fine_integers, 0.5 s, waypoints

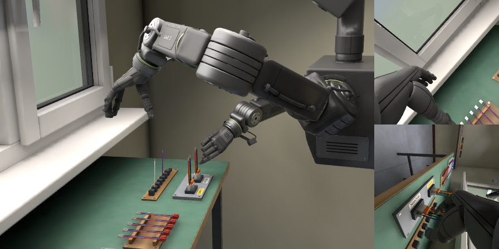R 474 -113 70, 75 14 -64, -18 98 0, 20, tips 12 17 105, 13 62 106, 6 37 62, -9 34 55, -18 33 50. L 509 253 293, 0 0 -100, -100 0 0, 81, tips 13 10 103, 18 -89 104, 3 -90 105, -11 -90 102, -24 -88 86. Base. Camera -51 1232 546, 38 -89 -24, -92 -39 -3
47435,-11253,6951,-2039,22628,966,1984,1245,1673,10452,1290,6183,10561,556,3651,6182,-853,3399,5542,-1808,3300,5000,50929,25331,29329,22199,-22188,-15,8060,1265,1035,10330,1774,-8904,10426,332,-8953,10525,-1054,-9011,10210,-2367,-8787,8574,0,0,0

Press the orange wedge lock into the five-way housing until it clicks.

45920,-18529,10434,-2046,22628,959,2809,1253,1077,10449,1293,6732,10556,550,3685,6167,-855,3403,5558,-1751,3301,4928,50866,25273,29361,22211,-22198,-13,8060,1265,1035,10330,1774,-8904,10425,332,-8953,10525,-1054,-9011,10210,-2367,-8787,8574,25,-18,-2
